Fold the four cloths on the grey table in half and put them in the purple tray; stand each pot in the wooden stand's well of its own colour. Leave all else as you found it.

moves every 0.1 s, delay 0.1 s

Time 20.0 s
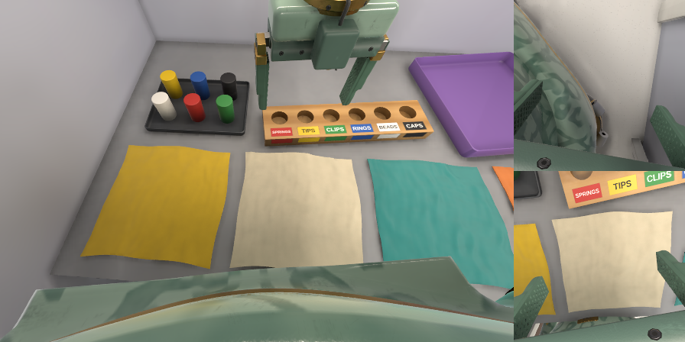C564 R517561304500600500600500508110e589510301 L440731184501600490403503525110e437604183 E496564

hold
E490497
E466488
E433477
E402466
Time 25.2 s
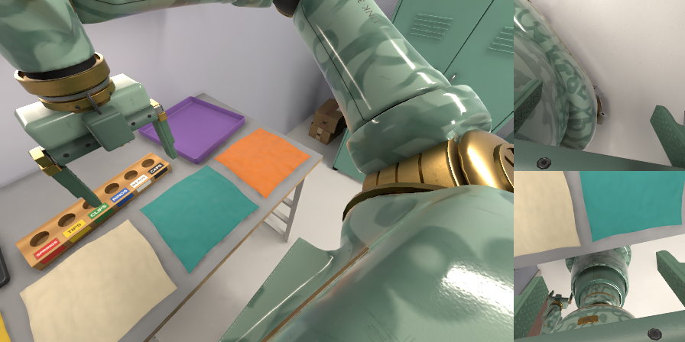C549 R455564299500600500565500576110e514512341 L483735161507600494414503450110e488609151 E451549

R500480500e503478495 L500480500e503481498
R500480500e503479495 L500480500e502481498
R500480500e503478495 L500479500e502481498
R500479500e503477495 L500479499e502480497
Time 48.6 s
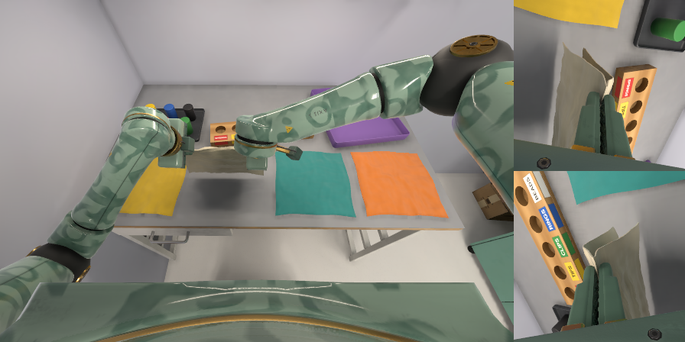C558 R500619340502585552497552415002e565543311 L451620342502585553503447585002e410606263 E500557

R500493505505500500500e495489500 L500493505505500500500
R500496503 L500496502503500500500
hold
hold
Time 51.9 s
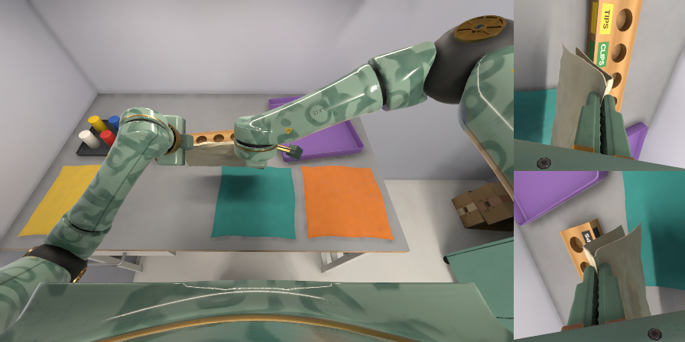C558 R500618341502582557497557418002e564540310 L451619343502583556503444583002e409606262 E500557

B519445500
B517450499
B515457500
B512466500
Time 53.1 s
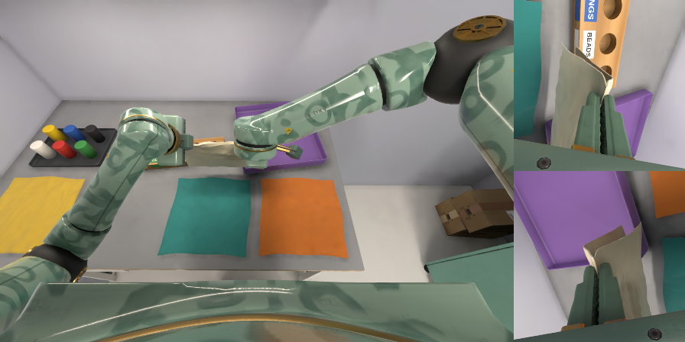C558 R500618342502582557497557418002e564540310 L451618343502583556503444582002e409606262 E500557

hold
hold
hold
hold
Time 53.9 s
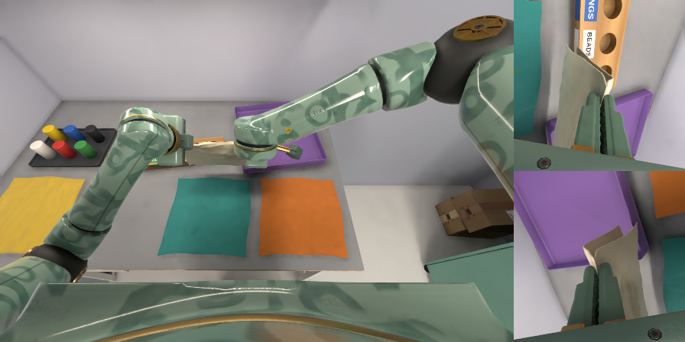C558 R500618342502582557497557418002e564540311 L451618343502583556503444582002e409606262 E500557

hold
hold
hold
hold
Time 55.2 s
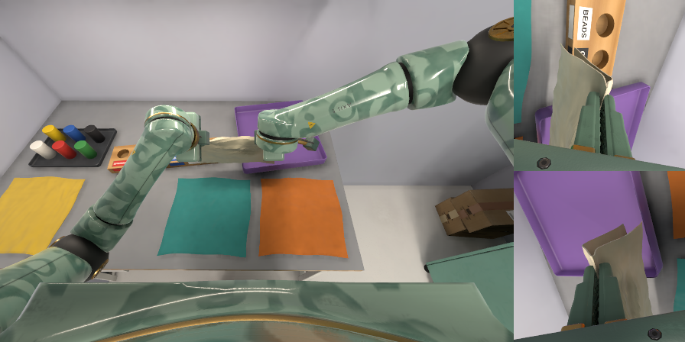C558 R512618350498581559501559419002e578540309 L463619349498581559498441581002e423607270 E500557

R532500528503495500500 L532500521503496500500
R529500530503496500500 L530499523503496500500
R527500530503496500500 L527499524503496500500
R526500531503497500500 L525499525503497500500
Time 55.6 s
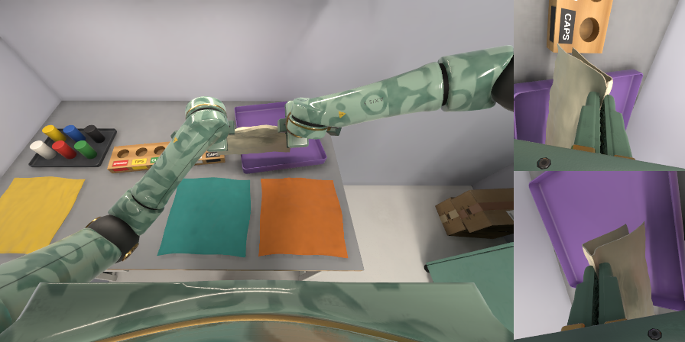C558 R525618363494578562507562422002e589541305 L477619358494579562493438578002e435604278 E500557

R524500532503497500500 L524500526503497500500
R521500535503497500500 L521500530503497500500
R519501538503497500500 L519501534504498500500
R517503539503498500500 L517503536504498500500
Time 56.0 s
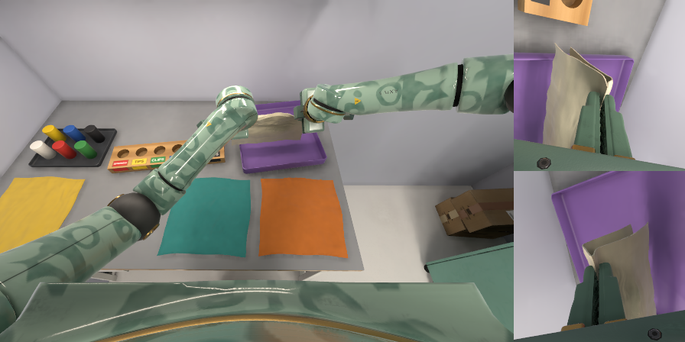C558 R535618378491576565510565425002e592544304 L487619371490576564489435575002e444596287 E500557

R514504539503498500500 L514504536503498500500
R510504531 L510504530502499500500
R507505522502499501500 L506505522
R504509513 L503509513501500499500
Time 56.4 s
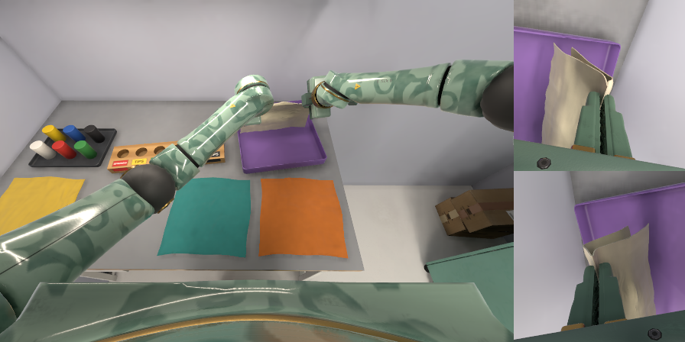C558 R541621393489574567511568427002e587549305 L492621385488574567488432573002e452586294 E500557

R502512507 L502513507
R500513504 L500514504
R500512501 L500513501
R500510497500500499500 L500510497
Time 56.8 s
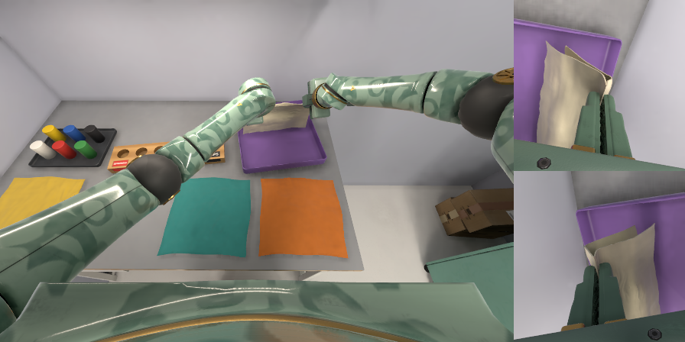C558 R542626397488573567511568428002e584553306 L493627389488573567488432572002e455584295 E500557

R501508493 L501508493
R501510489499500500500 L502510489499500500500
R502512487498500500500 L502513487498500500500
R502514485498500500500e504502499 L502514486498500500500
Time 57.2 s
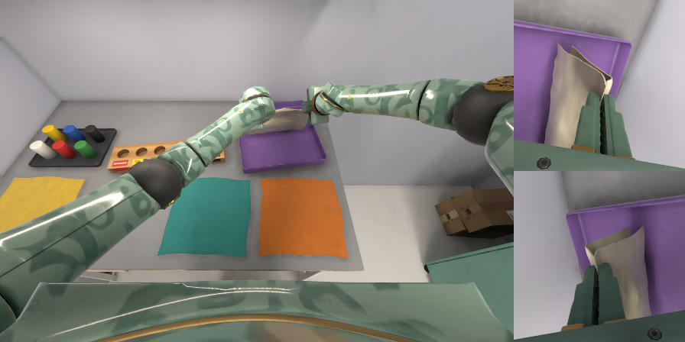C558 R543631394489574567511568427002e586555305 L494631385489574566488433573002e454588293 E500557

R502514485498499499500 L502513485498500500500
R502513485498499499500 L502514485498500500500
R502513485498500500500 L502513486498500499500
R503514485498500500500 L502513485498500499500
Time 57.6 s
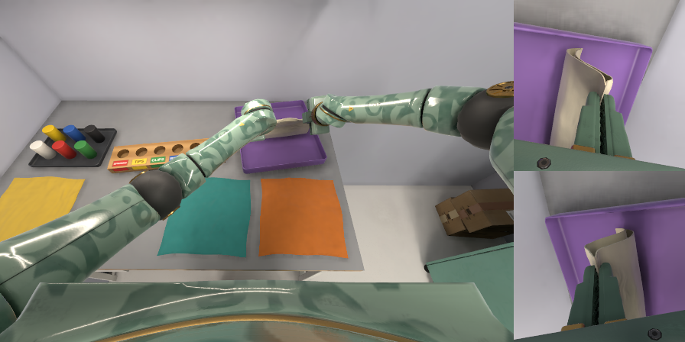C558 R544637387489576564513565425002e588557304 L495638379489576564488435575002e453592289 E500557

R502514485498500500500 L502513485498500500500
R502513485497500500500 L502513485498500500500
R502513485497500499500 L503514485497499499500e498506494
R502513485498500499500 L503513485
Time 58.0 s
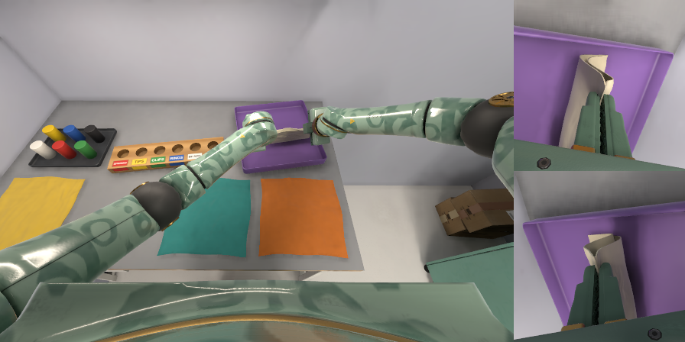C558 R545643381489578561512562423002e590559302 L496644373489578561487438577002e452596286 E500557

R502513484498500500500 L502513485498500500500
R503513484498500500500 L502513485497500500500
R503513485498500499500 L502513485
R502511487498500499500 L503512486498500499500
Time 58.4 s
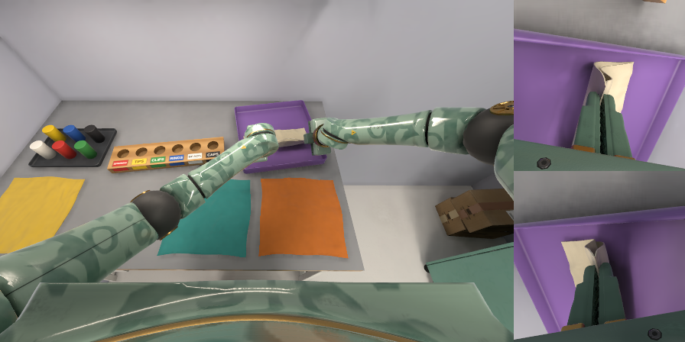C558 R546649374490580559513560421002e592562301 L497650366489580559486441579002e452599283 E500557

R501510487498500500500 L502510488498500499500
R501508489498500500500 L501508489498500500500
R502507491 L501507491
R501505493499500500500 L501505493499500500500
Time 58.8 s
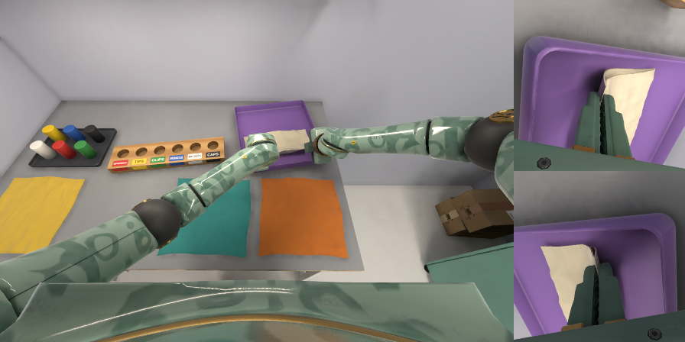C558 R546653370490582557513558419002e594564299 L498654361490582557486443581002e452601280 E500557

R500503495499500500500 L501504495
R500502497
L500500499
hold
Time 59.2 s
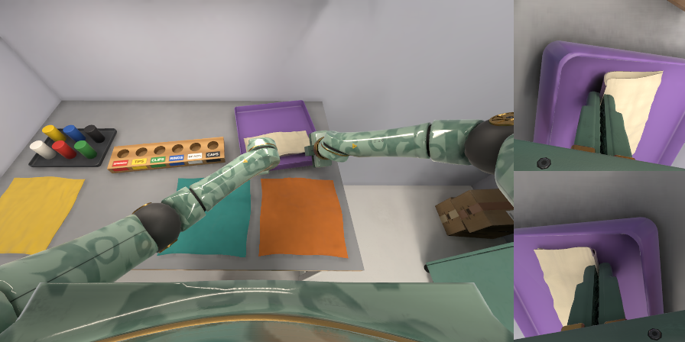C558 R547655368490582556513557419002e594565299 L498656360490582556486443581002e452602279 E500557

hold
R500498501500500500512 L499499501500500500512
R500497502500500500522 L499498502500500500522
R499497503 L500497503
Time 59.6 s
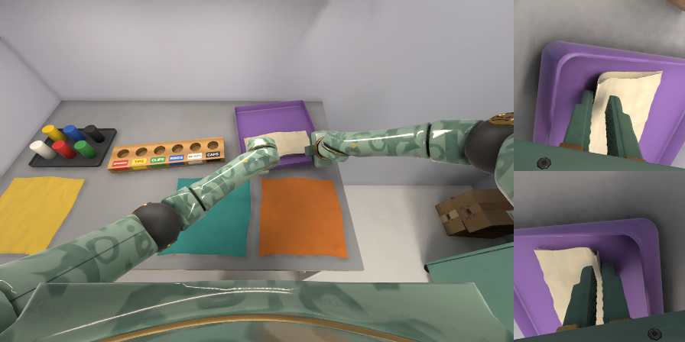C558 R547654369490582556513557419024e594564299 L498655360490582556486443581024e452602280 E500557

R499499502 L500496503
R499498502 L500496502
R500496501 L499497501
R500495498 L500496498
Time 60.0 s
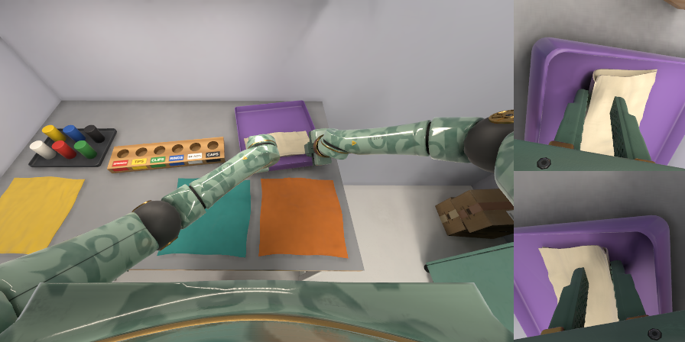C558 R546653369490582556513557419024e594563299 L498654361490582556486443581024e452601280 E500557

R501494495 L500494495
R501492494 L501492493
R501490492 L501490492
R501488491 L501488491
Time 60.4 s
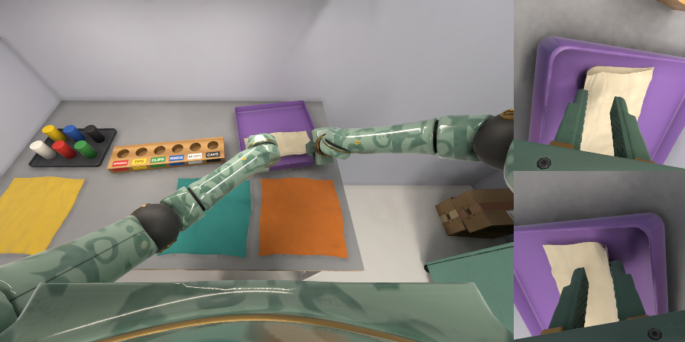C558 R547650367490582556513557419024e597561299 L498651358490582556486443581024e451602278 E500557

R502485490 L501485490
R502482489e510485498 L502482490
R502482489 L502482489
R500486491 L501487490
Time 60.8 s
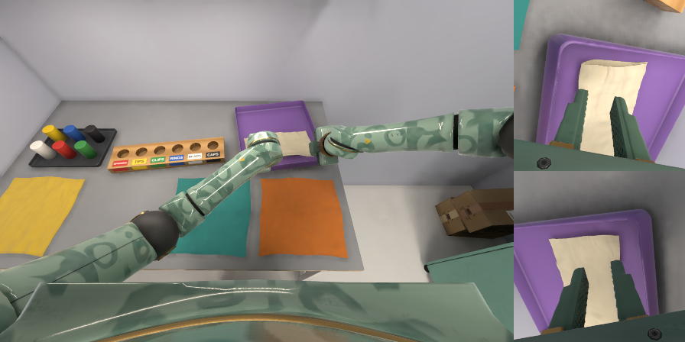C558 R548643362490582556513557419024e601556298 L499644354490582556486443581024e451605275 E500557

R499493491 L499493492499500500500
R497496490498501500500 L497496493498501500500
R495496489497502500500 L494496492498502500500
R491495488497503500500 L491495492497503500500e490503498
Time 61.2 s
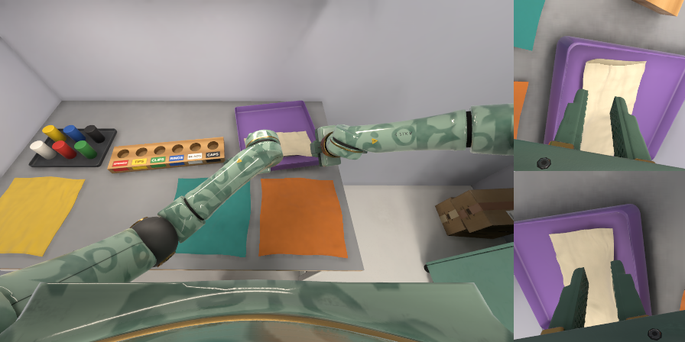C558 R547641358491584554512555417024e602554297 L498641351491583554487445583024e449606273 E500557

R487496487497503500500 L487496493496503501500
R483497486495504501500 L483497494495504501500
R480497485494505501508 L481497494494505501508
R477496484493506501500 L478497496494506501500
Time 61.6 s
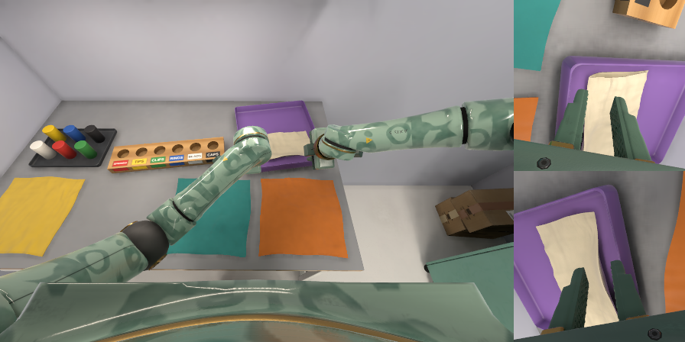C558 R540639352493587549506549413030e599553299 L491640348494587549493451587026e444608272 E500557

R474496484493507502507 L475497497493506502511
R470497484492507502500 L471498497491507502500
R467498483491508503507 L469498497490508503507
R463498482490509504500 L467499498490509503500
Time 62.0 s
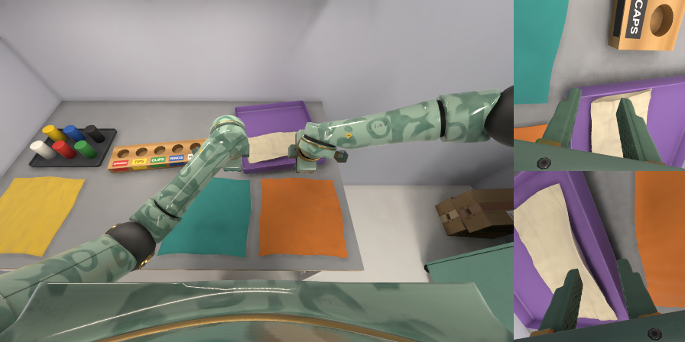C558 R527638344495592538495538408044e590553304 L479639346496593538505463593044e437608272 E500557

R460499482490510504500 L464498499490509504500
R456499482489511505500e466504510 L461498500489510505500
R454499481489511506500e466506508 L460499501489511506500
R453498482489511506500e468511504 L459499501489511507500
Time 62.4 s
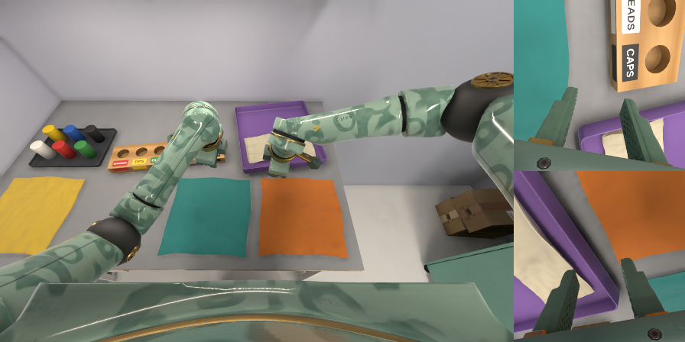C558 R508638336493597523477521405044e576555308 L462638346494597523522479595044e429605275 E500557

R454499483489511507500e470513502 L461499501489511507500
R459499485491510507500e472512501 L466499501491510506500
R465500488493509506500e477511499 L471500501492509505500
R473499491495507505500e484510498 L478499501494507505500
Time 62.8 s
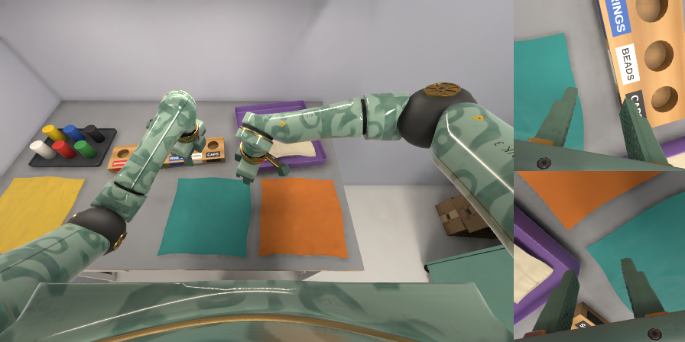C558 R490637330487599510462505408044e564560308 L447638347488599510538495592044e424602278 E500557

R480499493496505503500 L485499501496505504500
R490500497498502502500 L492499500
R497500500
hold
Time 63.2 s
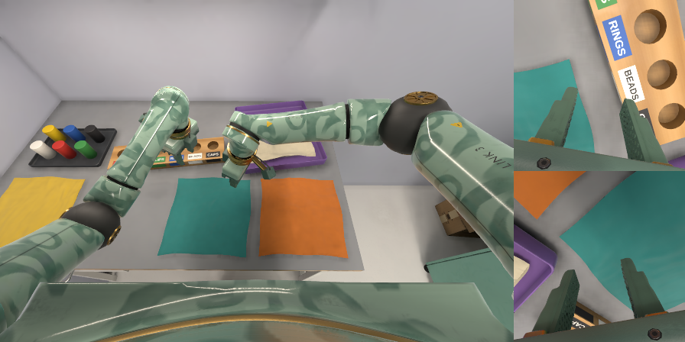C558 R485637328484598507457500410044e561562307 L443638347485599507542500591044e422600279 E500557

hold
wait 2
B500502501
B501508506
B503517512
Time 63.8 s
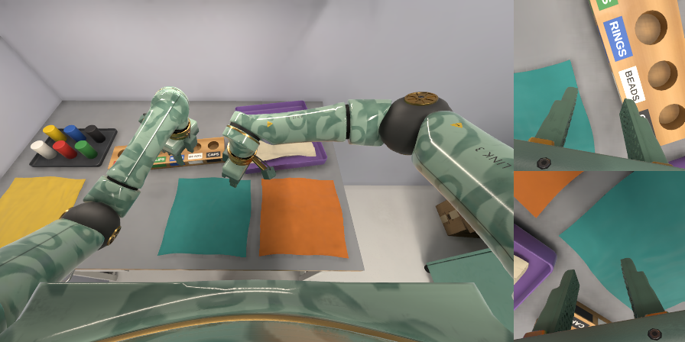C558 R484637328484598507458500409044e560562308 L442638347484598507542500591044e421600279 E500557

B504527519
B504535525
L498500500 B505542529
B506548533
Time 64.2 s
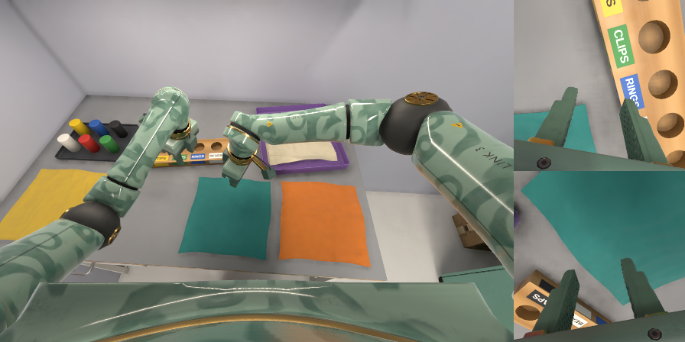C558 R484637328484598507458500409044e561562307 L443638347484599507542500591044e422600279 E500557

B506553537
B506557541
R499499499 B506559542
B506560542
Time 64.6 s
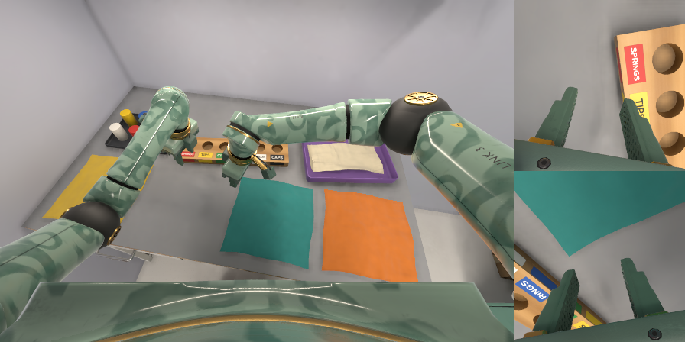C558 R485637328484598507458500409044e561562307 L443638347485599507542500591044e422600279 E500557

B506559542
B506557540
B506553537
B506549534
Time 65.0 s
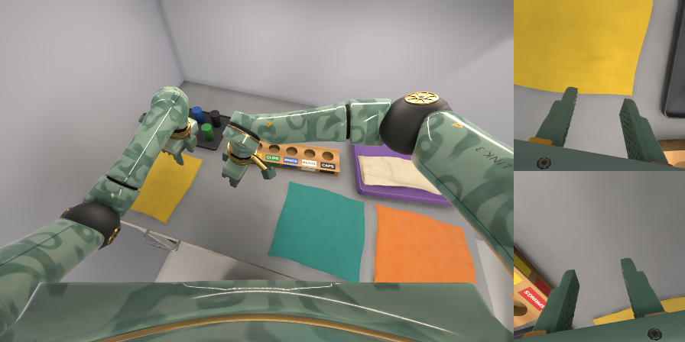C558 R485637328484598507458500409044e561562307 L443638347485599507542500591044e422600279 E500557

B505543531
B504535525
B504527519
B503518513
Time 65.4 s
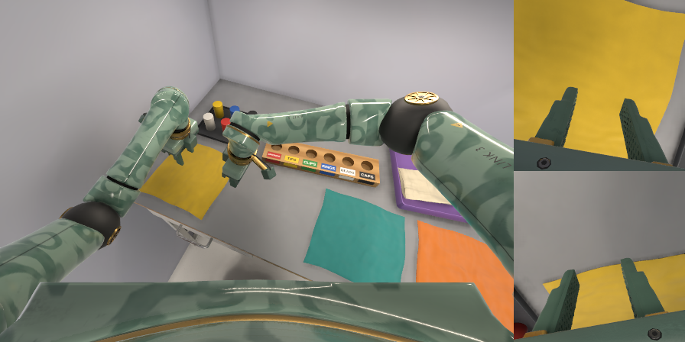C558 R485637328484599507458500409044e561562308 L443638347485599507542500591044e423600279 E500557

B501509507
hold
hold
hold
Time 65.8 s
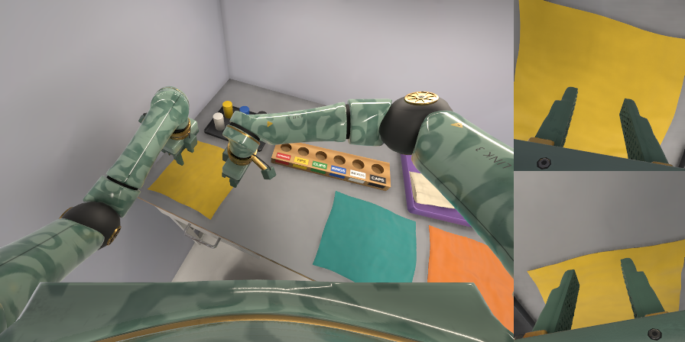C558 R485637328484598507458500409044e561562308 L443638347485599507542500591044e422600279 E500557

hold
hold
hold
R500500500 L500500500
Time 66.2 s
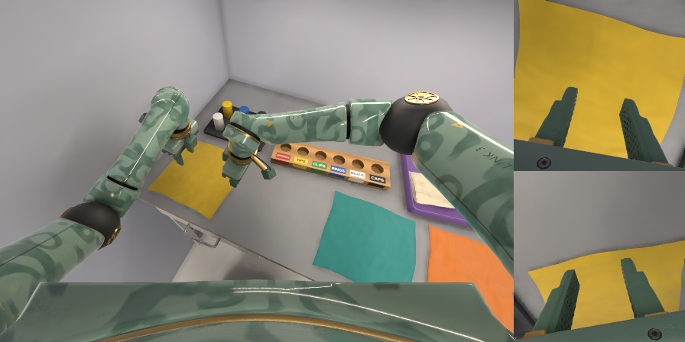C558 R485637328484598507458500409044e561562307 L443638347485599507542500591044e422600279 E500557

R496503501 L496503501
R491506502500501500500 L492506503500501500500
R487510504 L487510506
R484514505500501500500 L485514507500501500500
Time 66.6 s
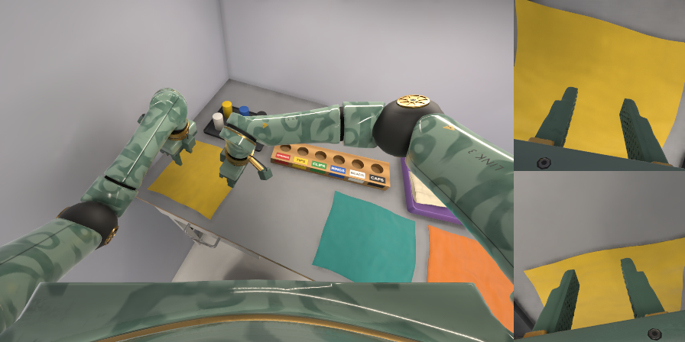C558 R481640329484598507457500410044e556564307 L439641349485599507543500590044e420600279 E500557

R485517505 L485517506
R486518504501501500500 L487518506501501500500
R489518504 L490518505
R492518503 L493517503
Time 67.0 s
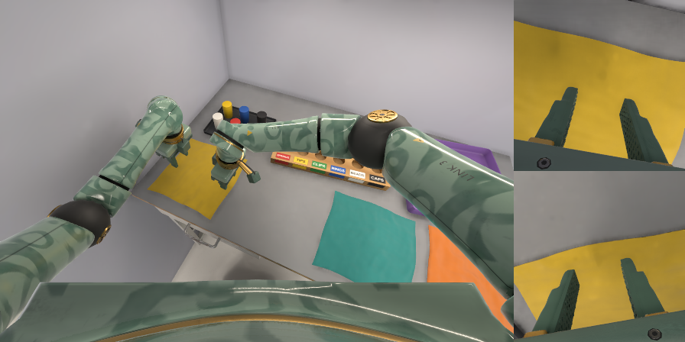C558 R475648331485599508456500410044e548569304 L434649352485599508544500590044e418599279 E500557

R495516502 L495516502
R496514501 L496515502
R497513500 L497513501
R498511500 L498510500
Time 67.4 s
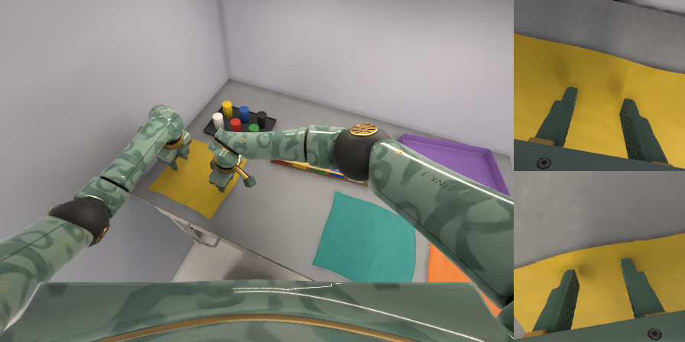C558 R473655332484598508456500410044e543574301 L432656353485599508544500590044e418599279 E500557

R499509500 L499508500
R500506501 L500506500
R500503500 L501503500
L500501500
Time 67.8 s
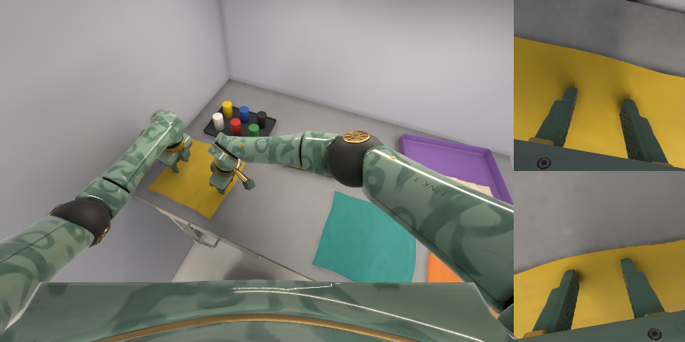C558 R472658332484598508456500410044e541575300 L431659353485599508544500590044e418599280 E500557

hold
hold
L500501500
R500502500500500500495 L500502500500500500495
hold
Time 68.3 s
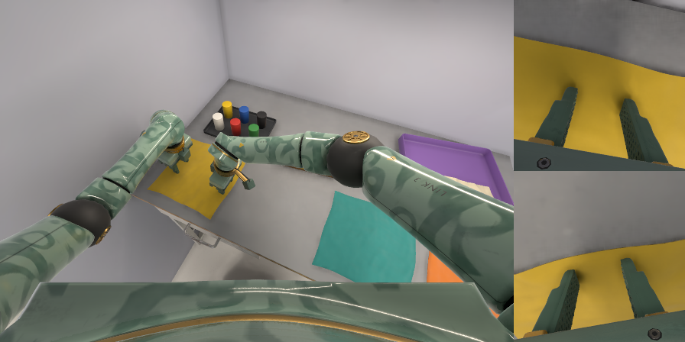C558 R472658333484598507456499410044e541575300 L431659353485599508544500590039e418599280 E500557

hold
hold
hold
R501502500
